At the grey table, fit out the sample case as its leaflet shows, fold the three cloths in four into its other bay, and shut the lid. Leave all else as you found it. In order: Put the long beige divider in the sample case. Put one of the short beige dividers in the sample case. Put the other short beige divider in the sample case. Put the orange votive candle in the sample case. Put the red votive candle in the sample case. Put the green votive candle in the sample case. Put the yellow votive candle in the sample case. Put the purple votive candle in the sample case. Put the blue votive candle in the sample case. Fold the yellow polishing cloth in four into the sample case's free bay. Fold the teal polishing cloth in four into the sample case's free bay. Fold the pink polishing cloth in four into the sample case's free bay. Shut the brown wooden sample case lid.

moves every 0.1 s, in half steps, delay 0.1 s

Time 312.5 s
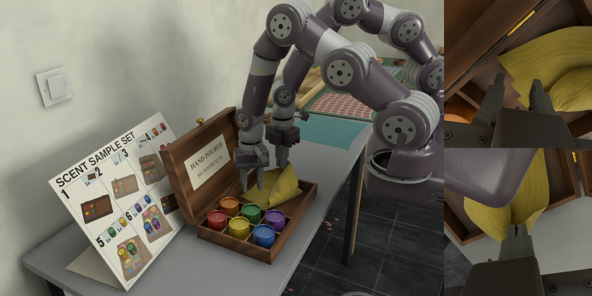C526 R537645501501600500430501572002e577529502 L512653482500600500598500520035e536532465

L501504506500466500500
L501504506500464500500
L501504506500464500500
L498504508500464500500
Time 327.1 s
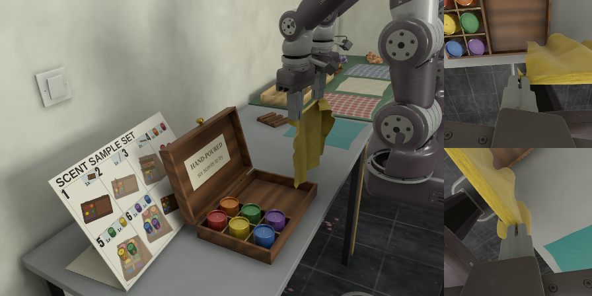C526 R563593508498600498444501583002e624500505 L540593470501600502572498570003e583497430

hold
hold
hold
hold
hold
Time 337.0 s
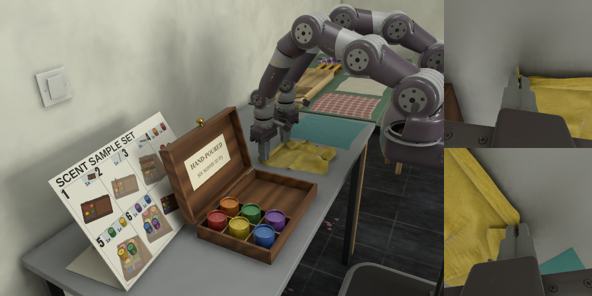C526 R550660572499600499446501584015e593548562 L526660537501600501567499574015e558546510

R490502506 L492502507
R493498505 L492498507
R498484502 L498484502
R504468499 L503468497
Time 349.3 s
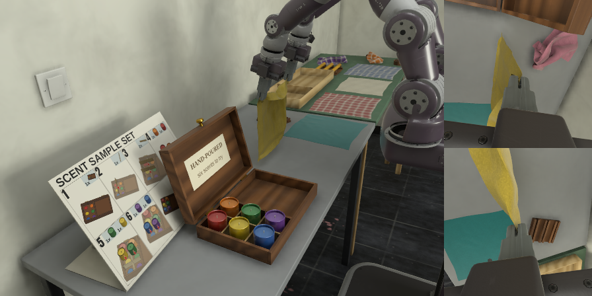C526 R553600580480597511416477550002e623510556 L524600531478597513417475550002e584509486

L502498498
hold
hold
hold
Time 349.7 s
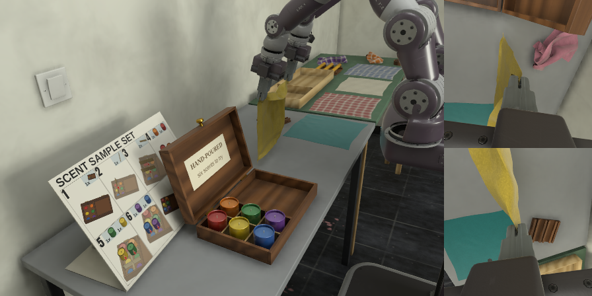C526 R553600580480597511416477550002e623510556 L524600531478597513417475550002e584509486

hold
hold
hold
hold
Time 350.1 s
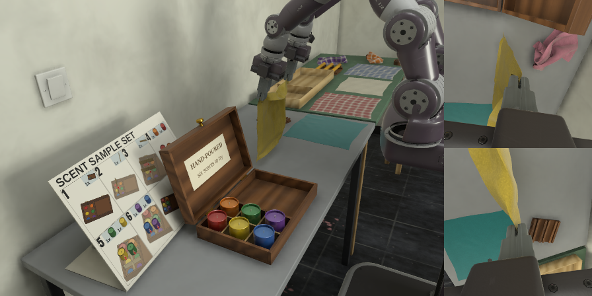C526 R553600580480597511416477550002e623510556 L524600531478597513417475550002e584509486

hold
hold
hold
hold
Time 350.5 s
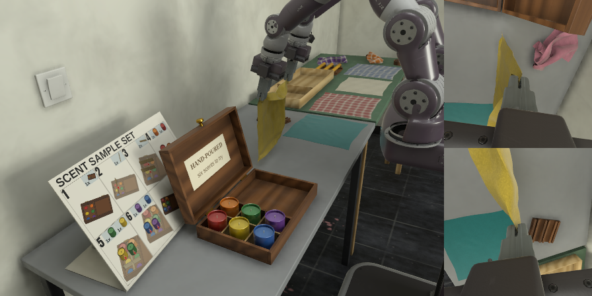C526 R553600580480597511416477550002e623510556 L524600531478597513417475550002e584509486

hold
hold
R500500500502500502500 L500498500
R492502507 L491502504502500502500
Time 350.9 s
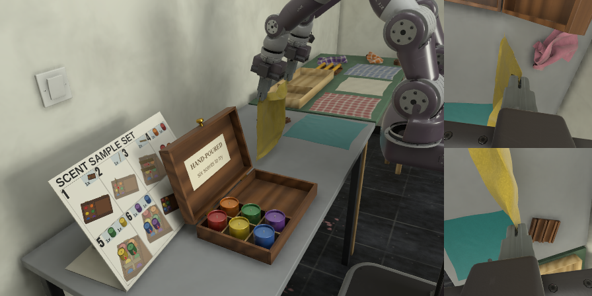C526 R553600580479597511416477550002e623510556 L524600531478597513417475550002e584509486

R483506513503500505500 L481506510503500505500
R481506514 L479508512503500505500
R485506511501500504500 L484506509
R507506497500500500500 L505506495498500500500
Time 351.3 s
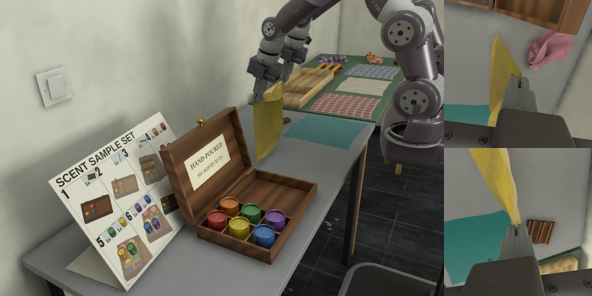C526 R549602582477597512417475549002e621511557 L520601533476596514417472549002e582511488

R528508484497500495500 L528508484497500495500
R549512472494500490500 L549512472494500490500
R559520466492500488500 L559520466492500488500
R559532466493500486500 L557532465491500486500
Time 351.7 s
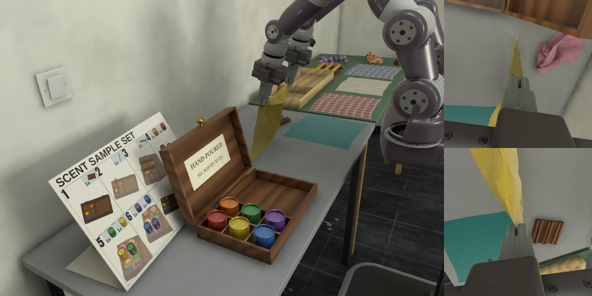C526 R557605578482598509416480550002e624510555 L528605528482598511416479550002e584510486

R554544469491500484500 L552542466491500486500
R547552471491500486500 L549552470491500486500
R547556471491500486500 L547554473493500486500
R547554471492500488500 L547556473493500486500
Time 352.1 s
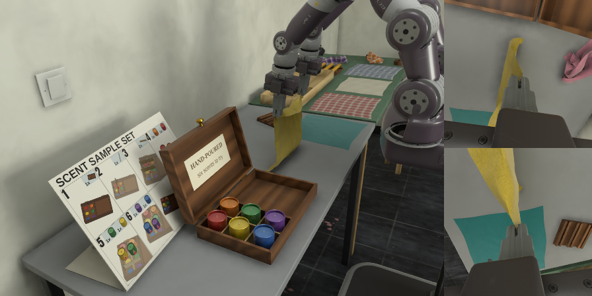C526 R566614572491600504414491551002e623511555 L537613522490599505415489551002e584510487

R547554473492500488500 L545554471492500488500
R545554473492500488500 L545554473492500490500
R542556474494500489500 L544556475494500490500
R542556476494500490500 L542556476494500490500
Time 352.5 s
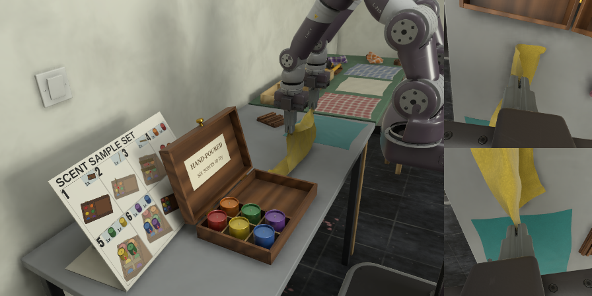C526 R576626567500600498414501551002e619514556 L546625517499600500414499551002e582513489

R542556476494500490500 L540558474496500491500
R542558474494500490500 L540558474496500491500
R540558474495500493500 L540556474496500491500
R540556476495500493500 L540556476494500490500
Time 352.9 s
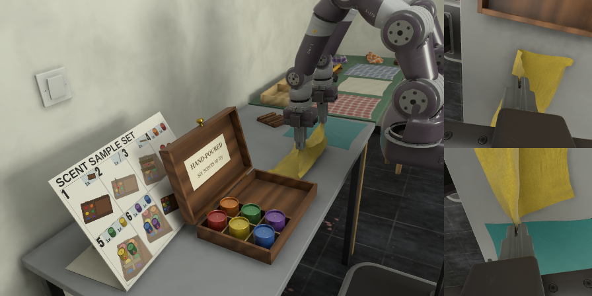C526 R585640561508600494414510551002e612520556 L556639511507600496414508551002e577520494

R542556476495500493500 L542556476493500492500
R540556476493500492500 L542558476495500493500
R540556476493500492500 L540556476496500491500
R535550479495500493500 L536550477495500493500
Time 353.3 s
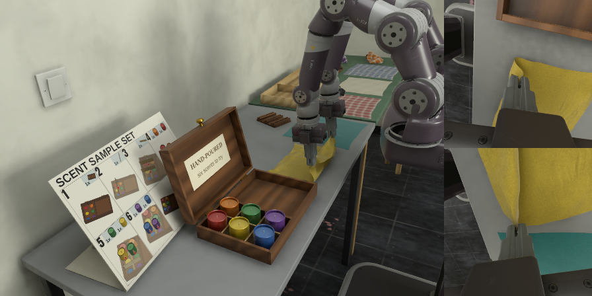C526 R594652556514599490415517550002e606528557 L564652506513599492415515551002e572528499

R530542482497500493500 L531542480497500493500
R524532485497500495500 L524532485497500495500
R521524488497500495512 L519524488498500498512
R516514491 L516514491
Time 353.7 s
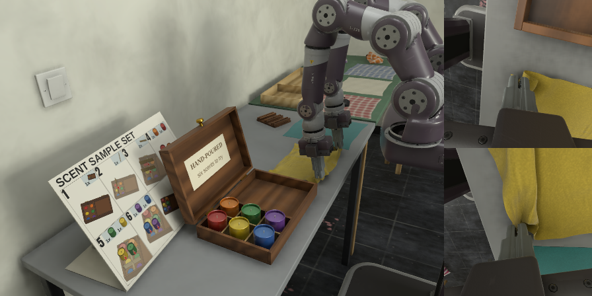C526 R599660553518598488416521550014e602535557 L569659503516598490416519551013e569534501

R516508491500500500516 L516508491500500498517
R519502490 L519502490
R521498488500500500506 L519498488500500500506
R519494488 L519494490498500500500
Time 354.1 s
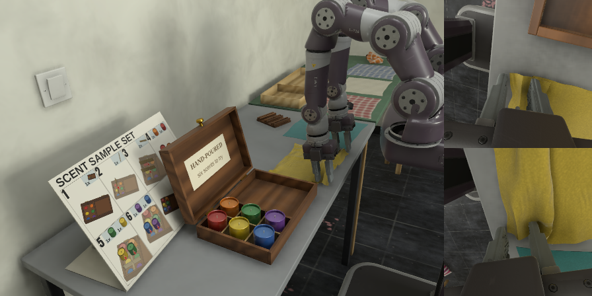C526 R602661551518598488416522550036e602535556 L573660501517598490416520551036e570535501

R514490491498500498500 L518488492
R509476496500500500500 L510476494
R500462500501500504500 L500462500502500502500
R486452507504500509500 L485452511506500510500
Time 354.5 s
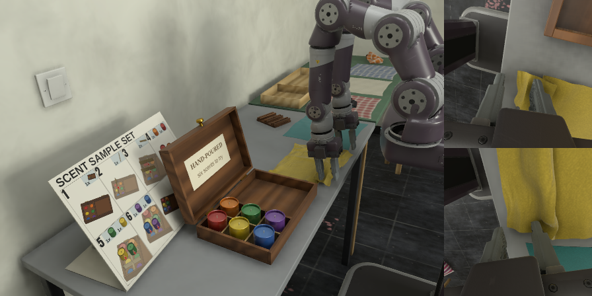C526 R604656550517598488416521550036e605531555 L574656500517598490416520550036e573530500

R472450516508500512500 L473448519508500512500
R454460525509500514500 L457460530509500514500
R440476530509500514500 L445476537509500514500
R442486530509500514500 L445488537507500514500
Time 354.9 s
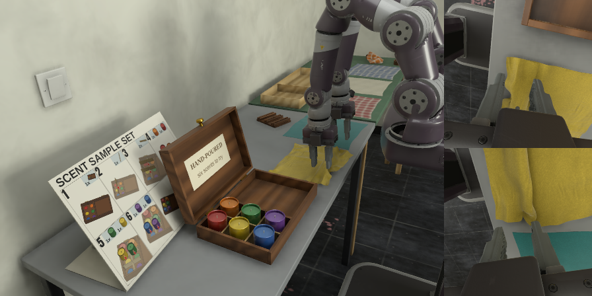C526 R595648555508599494414510551036e610524554 L566648506507600496415508551036e576523496

R449490528508500512500 L454490533508500512500
R463490521506500510500 L466490525506500511500
R475492513505500507500 L476492517504500509500
R486494507 L488494510
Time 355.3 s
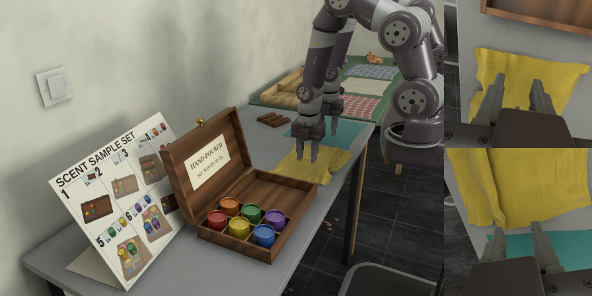C526 R586647559502600498414503551036e610523555 L558646511500600499414500551036e576523496

hold
hold
hold
R509518498500504500497 L507516497500500498497
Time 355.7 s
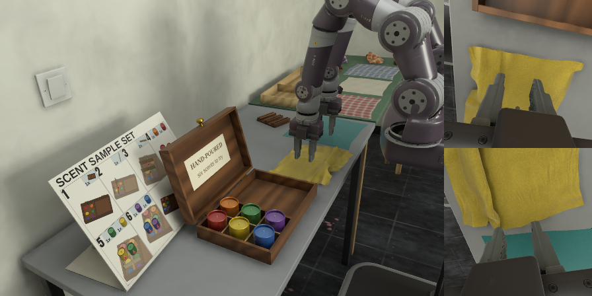C526 R585646560500600498414501551036e610523555 L557646512499600500414499552036e576523496

R515536497500508500500 L509536496498500498500
R517552498500510498496 L511552496498500498493
R519556496500508498500 L511558496498500498500
R517554496500506500500 L511554494498500498500
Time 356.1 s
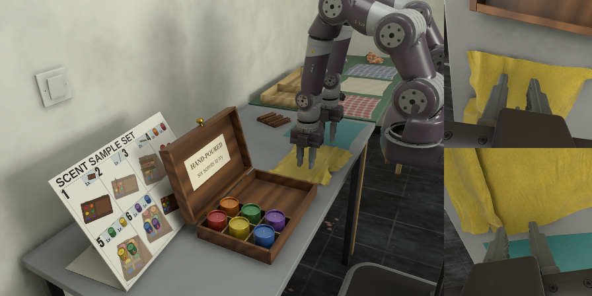C526 R588655559502600498417502555029e606528556 L558654511501600499414501551028e573528499

R511546496 L509546496
R507534497 L507534495
R505522497 L505522497
L502510498
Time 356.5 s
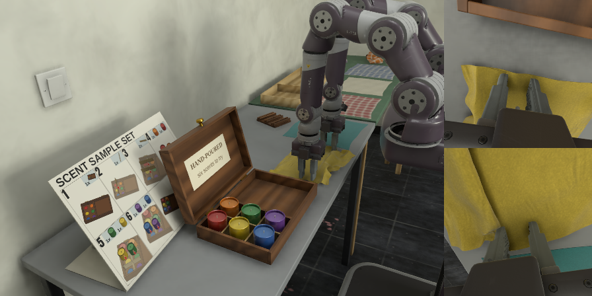C526 R590664559501600499418502557029e601537557 L560663511502600499414502551027e569537504

R504508499 L502508498500500500497
L502508498500500498490
L502508500500500500505
L500508500500500500509
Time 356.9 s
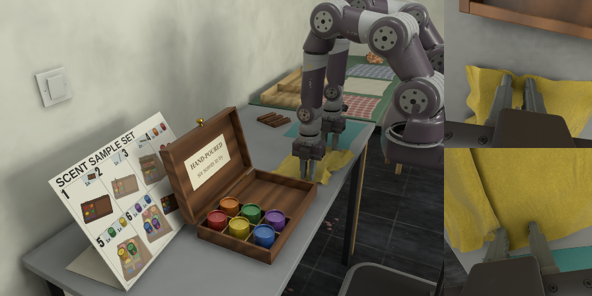C526 R590664559501600499418501557029e601537557 L560663510502600499414503551020e568537504

hold
hold
L500508500500500500497
hold
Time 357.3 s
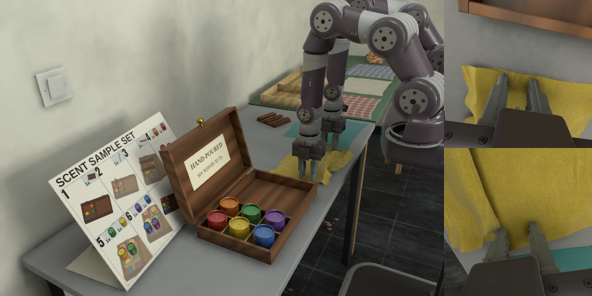C526 R590664559501600499418501557029e601537557 L560663511502600499414502551025e568537504

R502508498499500496500 L502508500498500498500
R502508498497500495490 L502508500497500495494
R502508500497500495490
R502508498497500495490 L502508498499500496492
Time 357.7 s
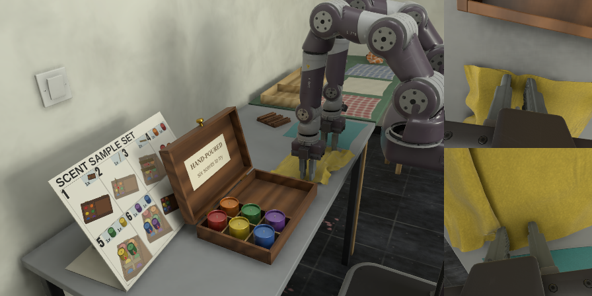C526 R590664559502600498418502557020e600537557 L560663511503600497414504551019e568537504

R502508498497500495493 L502508498499500496500
R502508498497500495491 L502508498497500495496
R502508498495500495495 L502508498497500495500
R504508499495500495495 L505508497497500495495
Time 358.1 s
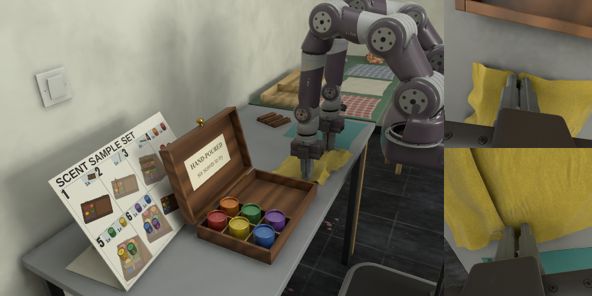C526 R589664559503600498418504557008e600537557 L560663511505600497414506551006e568538504

hold
hold
hold
hold
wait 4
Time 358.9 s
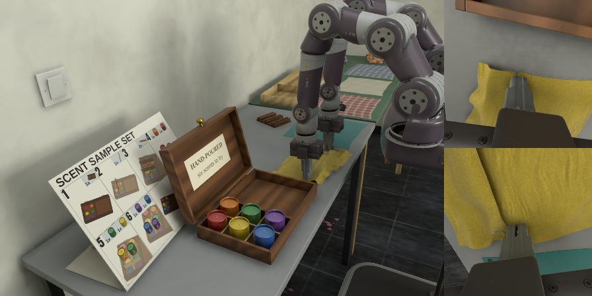C526 R589664559504600496418506557002e600538558 L560663511506600496414507551000e568538504

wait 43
R504506499498500498510 L505506497
R504506499498500498524 L505504497500500498507
L502498498
R500506500500500500509 L502492498500500500520
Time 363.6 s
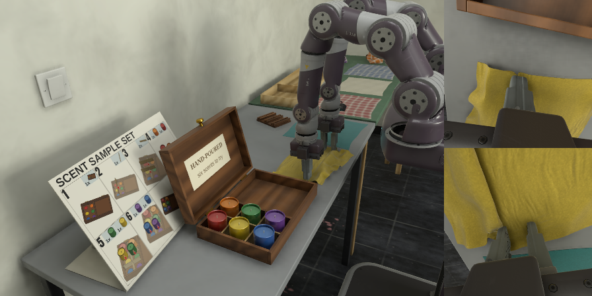C526 R590663559505600496418506557025e601537558 L560663511506600496414508551000e568538504

R500500500 L502486500500500500500
R500492500 L500480500500500500527
R495480503495500495500 L495476505498500498500
R488468508493500492500 L486472509497500495518
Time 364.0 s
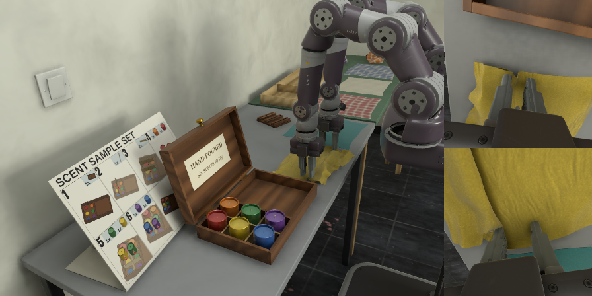C526 R590663559505600496418507557034e601537557 L560660511507600496414508551027e569535503

R470462514495498493500 L472472516
R455464519 L458474522
R442478524502496502500 L447486527503500505500
R435494525504494509500 L442496530506500510500
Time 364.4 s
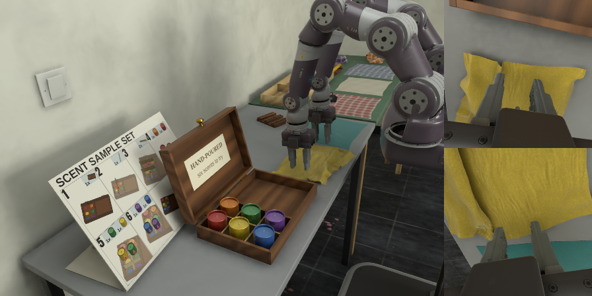C526 R582655562509599494418511556034e602533559 L553655515508600495415510551036e568533502

R440502522506492511500 L449502528508500512500
R449504518506494511500 L458502522506500511500
R463502512504496509500 L468502516504500509500
R474500509503498507500 L477502511503500507500
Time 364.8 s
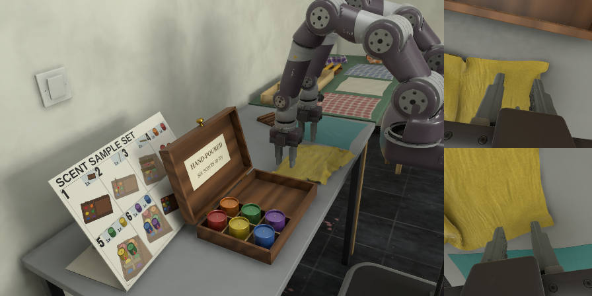C526 R569656567502600497415503552034e600536560 L541655520501600499414501551036e566535502

R487500503503498505500 L489500506
R496500501
L502498500502500500500
hold
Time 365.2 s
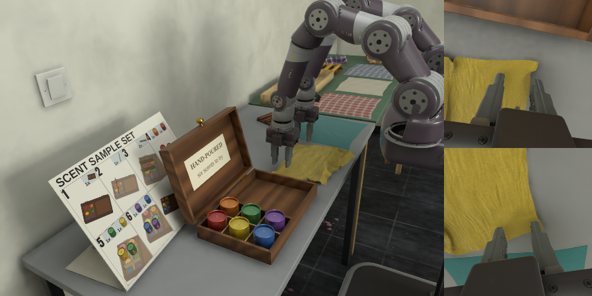C526 R567656567500600499414501551034e599537560 L540656521499600500414499551036e565535502

hold
R502510500 L502512498
R500522500500498500500 L505524497
R498532500500496500500 L507532497
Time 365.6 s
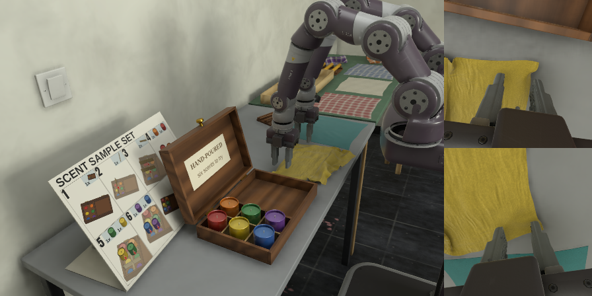C526 R567658568500600499414501551034e598538560 L540658521499600501414499551036e564537503

R498534500500496500500 L509532498
R500528500500496500500 L506526499
R502520500 L504518499
L504510499
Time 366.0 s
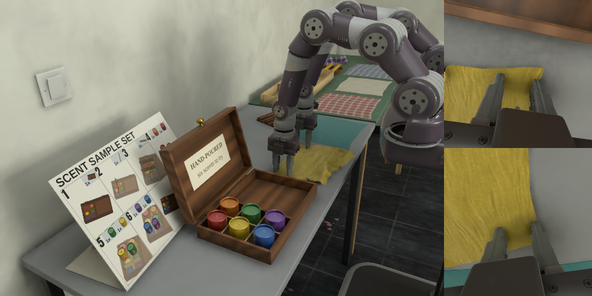C526 R566664568500600499412501548034e596543561 L541663521499600501414499551036e563541504

R502506498500500500503 L504506499500500500497
L502506498500500500490
hold
L500506500500500500509
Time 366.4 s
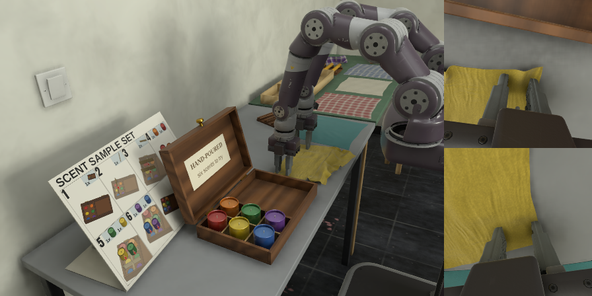C526 R566664568500600499412501548036e596543561 L541663521499600500414499551026e563542504

hold
hold
R502506498498500500490 L502506498502500500490
R502506498498500500490 L502506498502500500490
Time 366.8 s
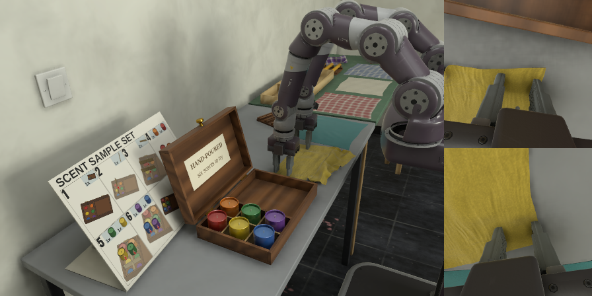C526 R566664568500600499412501548035e596543561 L541663521500600500414500551035e563542504

L502506498
L502506498500500502503
R502506498500500500493 L502506498500500502495
L502506498
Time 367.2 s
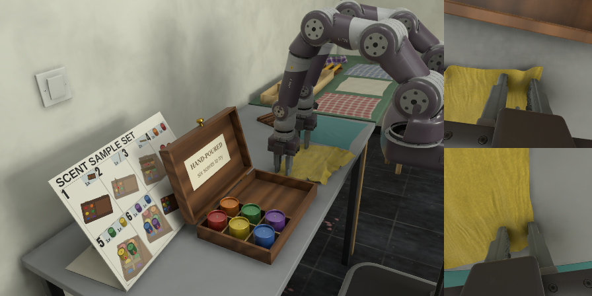C526 R566664568500600499412501548020e596543561 L541664521499600500414500551021e563542505

L502506498502500500500
hold
R504506499498500500493 L500506500502500500492
hold
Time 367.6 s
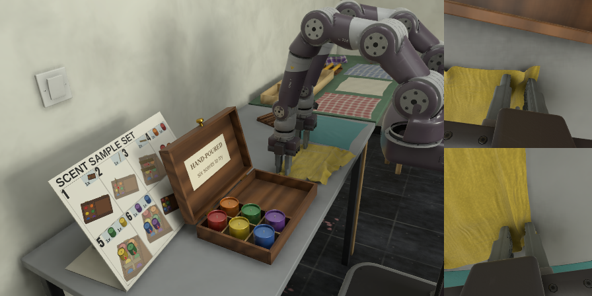C526 R566664568500600499412500548014e596543561 L541663521499600500414499551013e563542504

R504506499498500500494 L500506500500500500494
hold
L502506498
hold
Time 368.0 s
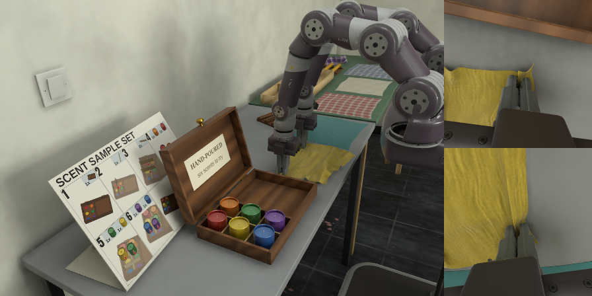C526 R566664568500600498412501548006e596543561 L541664521499600500414499551006e563542504

hold
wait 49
R507494497 L502494498
R513478497500502500500 L505478497
R519456496500504500495 L510456494500500500495
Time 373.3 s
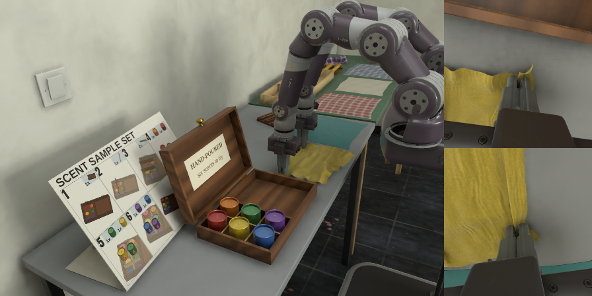C526 R567662567500600498413501549005e597541561 L541662521500600500414500551005e564540504

R526440493500504500500 L514438493
R529432490500504500500 L521432488
R531430488 L523430487
R532432486 L526432483500500500500
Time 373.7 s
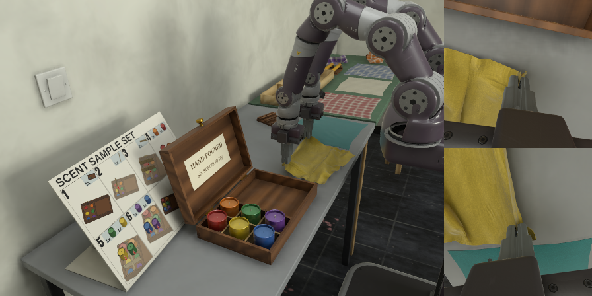C526 R572649566500600498414500551002e605529558 L545648519499600500414499551002e570528499

R534432485 L529432482
R536434483 L533432480
R536434483 L535434479
R539434482 L538436477
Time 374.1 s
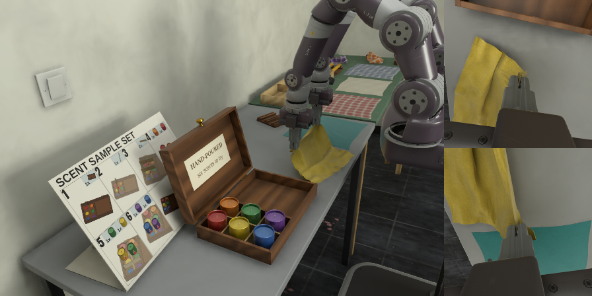C526 R578637563499600498414500551002e613520556 L550636515499600501414498551002e577520494

R541436480 L538438477
R543440479 L540440474
R548444478 L543442470
R548446476 L545446471
